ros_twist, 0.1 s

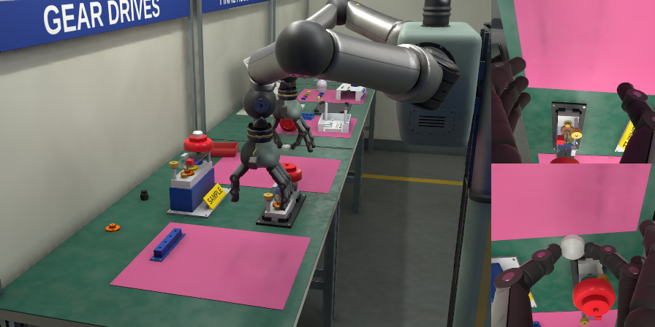R 458 -198 137, 0 0 -100, -100 0 0, 24, tips 0 -22 145, 23 79 145, 0 20 146, -23 78 145. L 427 261 137, 0 0 -100, 100 0 0, 105, tips 0 62 145, 23 -60 146, 0 -60 147, -23 -60 147. Base. Camera 114 1469 642, 26 -91 -32, -96 -27 -1

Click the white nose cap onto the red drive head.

right_twist: {linear: {x: -0.052, y: 0.229, z: 0.057}, angular: {x: 0.00, y: 0.00, z: 0.00}}
right_gripper: {position: 0.010}
right_thumb: {thumb_x: 0.000, thumb_y: 0.000, thumb_z: 0.000}
right_index: {index_x: 0.000, index_y: 0.000, index_z: 0.000}
right_middle: {middle_x: 0.000, middle_y: 0.000, middle_z: 0.000}
right_ring: {ring_x: 0.000, ring_y: 0.000, ring_z: 0.000}
left_twist: {linear: {x: 0.000, y: 0.004, z: -0.001}, angular: {x: 0.00, y: 0.00, z: 0.00}}
left_gripper: {position: 0.104}
left_thumb: {thumb_x: 0.000, thumb_y: 0.000, thumb_z: 0.000}
left_index: {index_x: 0.000, index_y: 0.000, index_z: 0.000}
left_middle: {middle_x: 0.000, middle_y: 0.000, middle_z: 0.000}
left_ring: {ring_x: 0.000, ring_y: 0.000, ring_z: 0.000}
cmd_vel: {linear: {x: 0.000, y: 0.000}, angular: {z: 0.00}}
